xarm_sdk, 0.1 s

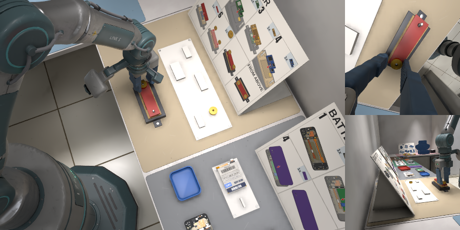R 479 166 54, -10 -1 -99, -98 -15 11, 35. Camera 380 -287 1033, 14 30 -94, 88 -47 -2
arm.set_servo_cartesian([479.0, 166.0, 54.0, 173.9, 0.0, -81.6])
arm.set_gripper_position(335)

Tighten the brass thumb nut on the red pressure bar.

arm.set_servo_cartesian([481.1, 158.5, 53.7, 173.8, -0.5, -51.6])
